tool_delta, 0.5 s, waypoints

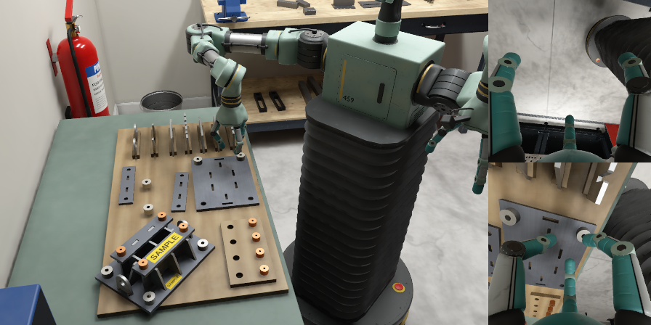R -40 817 1190, 0 100 0, 99 0 -10, 44, tips 0 -30 146, 25 15 147, -26 15 146. L 458 567 761, 0 100 0, -76 0 65, 142, tips 0 82 147, 71 -41 147, -71 -41 147. Base. Camera 1753, 0 60 80, 100 1 0

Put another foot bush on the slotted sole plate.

R401337480500500500502t500499500i501501500m499501500 L501500500 B500500500
